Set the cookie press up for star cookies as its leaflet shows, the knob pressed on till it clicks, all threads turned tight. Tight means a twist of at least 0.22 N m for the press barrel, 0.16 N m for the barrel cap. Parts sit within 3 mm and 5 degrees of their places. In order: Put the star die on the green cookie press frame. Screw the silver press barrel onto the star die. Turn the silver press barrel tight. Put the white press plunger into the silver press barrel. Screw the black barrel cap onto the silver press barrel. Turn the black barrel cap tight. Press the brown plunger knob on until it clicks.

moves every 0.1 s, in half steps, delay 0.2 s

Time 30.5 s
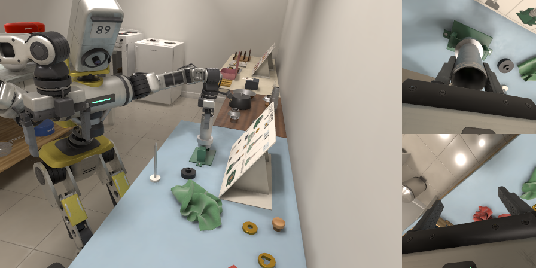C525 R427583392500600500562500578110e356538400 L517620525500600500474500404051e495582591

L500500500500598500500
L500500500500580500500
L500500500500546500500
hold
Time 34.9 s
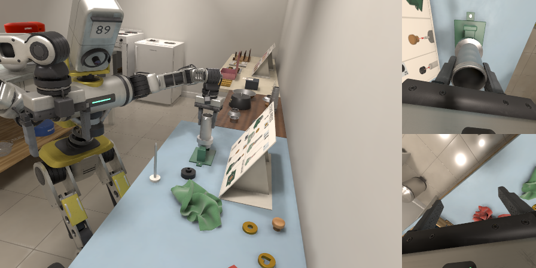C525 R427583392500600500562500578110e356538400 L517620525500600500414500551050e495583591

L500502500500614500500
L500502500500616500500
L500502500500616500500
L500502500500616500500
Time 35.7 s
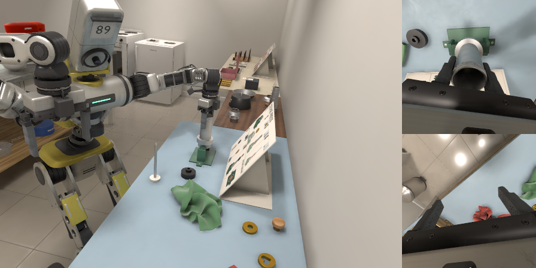C525 R427583392500600500562500578110e356538400 L517620525500600500566500575050e495583591

L500502500500616500500
L500502500500616500500
L500502500500616500500
L500502500500616500500
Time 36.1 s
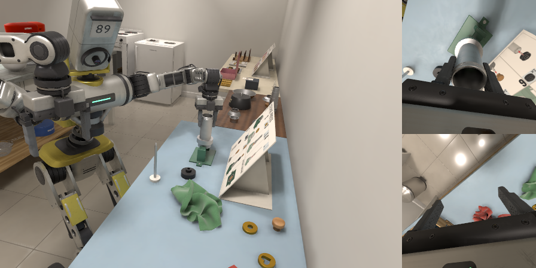C525 R427583392500600500562500578110e356537400 L517620525500600500600500497050e495583591

L500502500500616500500
L500502500500616500500
L500502500500616500500
L500502500500616500500
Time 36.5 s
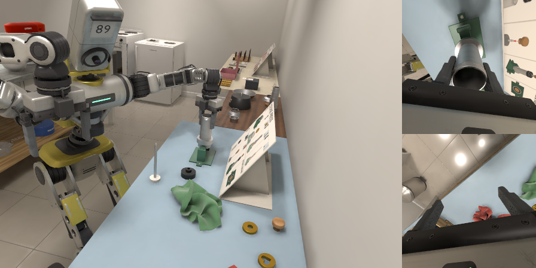C525 R427583392500600500562500578110e356537400 L517621525500600500560500420050e495583591

Re500502500 L500502500500614500500e500494500
L500502500500614500500
L500500500500616500500
L500502500500614500500
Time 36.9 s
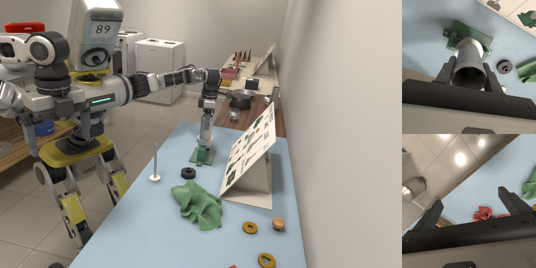C525 R427583392500600500562500578110e356537400 L517621525500600500477500403050e495583591

L500500500500602500500
L500500500500582500500
L500500500500548500500
hold
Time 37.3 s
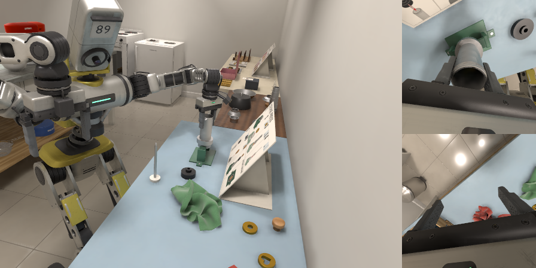C525 R427583392500600500562500578110e356537400 L517621525500600500416500446050e495583591

hold
hold
L500500500500500500511
hold
hold
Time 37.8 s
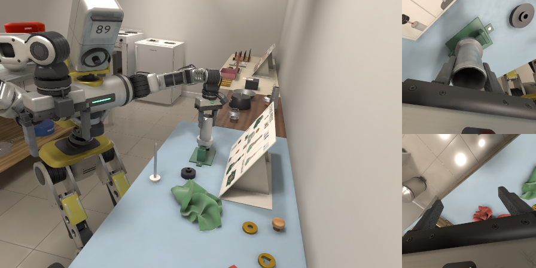C525 R427583392500600500562500578110e356537400 L517621525500600500412500452050e495583591

hold
L500500500500482500500
L500500500500452500500
L500500500500424500500
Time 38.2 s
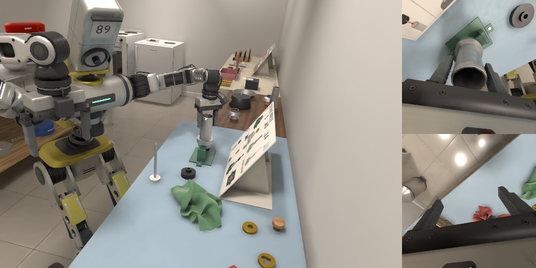C525 R427583392500600500562500578110e356537400 L517621525500600500413500450061e495583591

L500500500500404500500
L500500500500394500500
L500500500500392500500
L500500500500392500500
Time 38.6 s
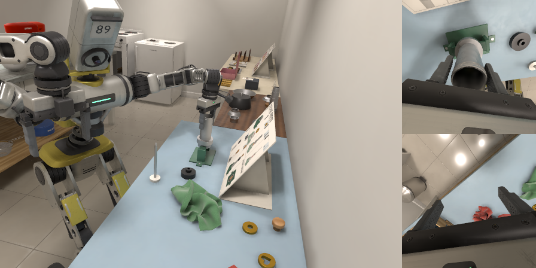C525 R427583392500600500562500578110e356537400 L517621525500600500458500409061e495583591

Re500502500 L500500500500392500500e500492500
L500500500502400501500
L500500500500414500500
L500502500500440500483
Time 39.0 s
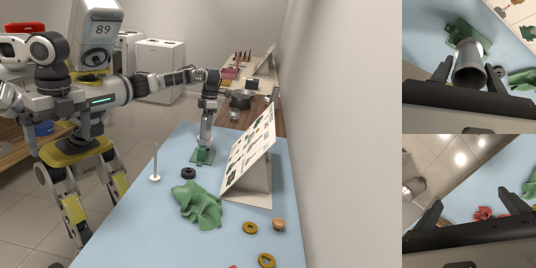C525 R427583392500600500562500578110e356538400 L517621525500600500538500407061e495583591

L500500500500472500500
hold
hold
L500500500500516500500
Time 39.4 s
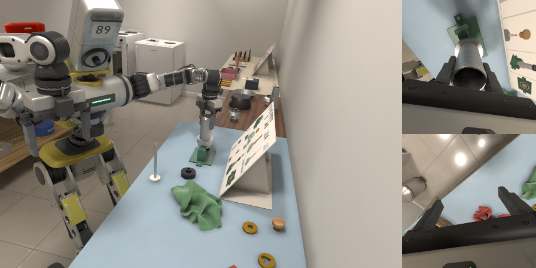C525 R427583392500600500562500578110e356538400 L517621525500600500569500427050e495583591

L500500500500542500492
L500500500500568500500
L500500500500586500500
L500500500500592500500
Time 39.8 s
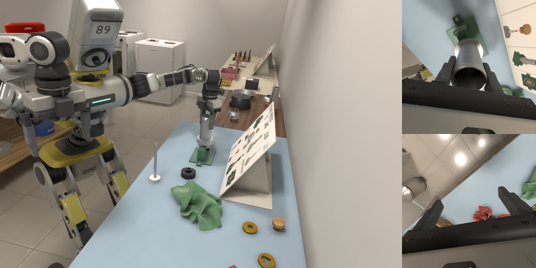C525 R427583392500600500562500578110e356538400 L517621525500600500551500414051e495583591

L500500500500594500500
L500500500500596500500
L500500500500596500500
L500500500500590500500
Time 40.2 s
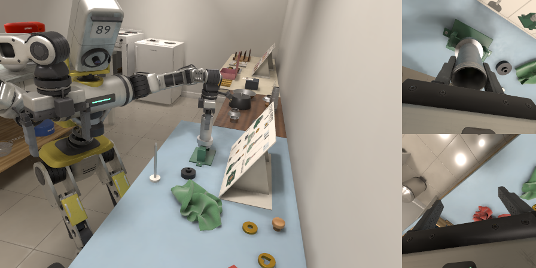C525 R427583392500600500562500578110e356538400 L517621525500600500483500401051e495583591

L500500500500584500500
L500500500500572500500
L500500500500556500500
L500500500500540500500
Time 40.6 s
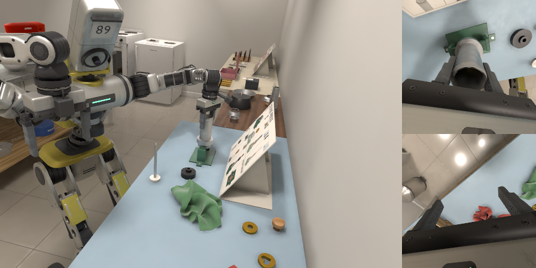C525 R427583392500600500562500578110e356538400 L517621525500600500426500433051e495584591

L500500500500522500500
hold
hold
L500500500500502500513
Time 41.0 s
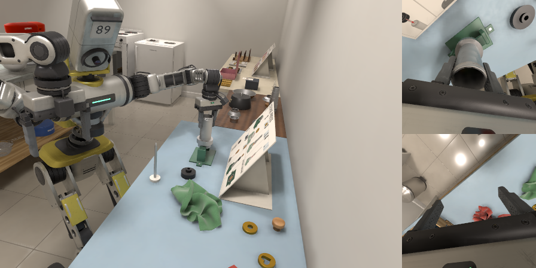C525 R427583392500600500562500578110e356538400 L517621525500600500413500451051e495584591

hold
hold
hold
L500496500
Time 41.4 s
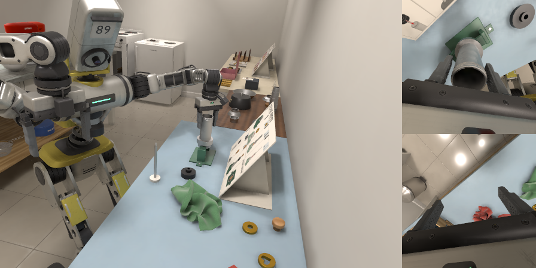C525 R427583392500600500562500578110e356538400 L517621525500600500412500452064e495584591

L500476500
L500454500
L500438500
L497432496500498500500
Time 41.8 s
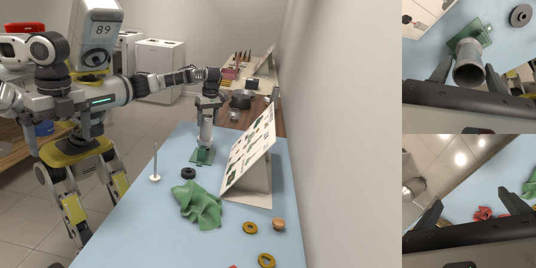C525 R427583392500600500562500578110e356538400 L517616525500600500412500452064e496583590

L483442481500490500500
L464456462500480500477
L445470439500466500500
L431480423500454500500e529458443
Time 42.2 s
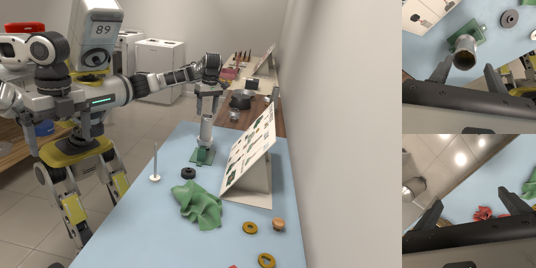C525 R427583392500600500562500578110e356538400 L513603520500600500416500445046e500578585

L424488414502444501500e529448431
L421494412499438502500
L421500412499434502500
L421506412499434502500
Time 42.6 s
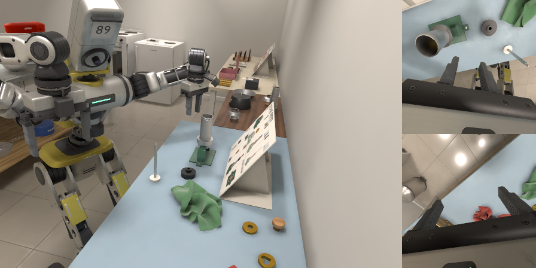C525 R427583392500600500562500578110e356538400 L497600502500600500445500417041e506568570

L421516412499436502500e508452404
L422524413500438500500e501452404
L429534422498446499500e495464406
L440544432497458501500e492478415
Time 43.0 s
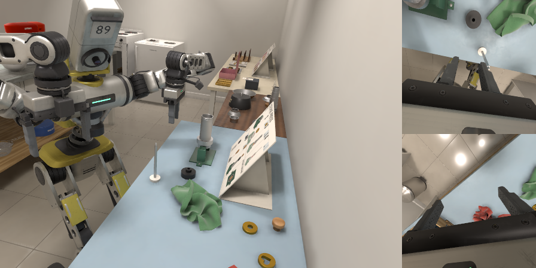C525 R427583392500600500562501578110e356538400 L479603483500600501490501400041e508557548

L461546455499472502500
L481540476499484502500
L493524492497492501500
L499510497
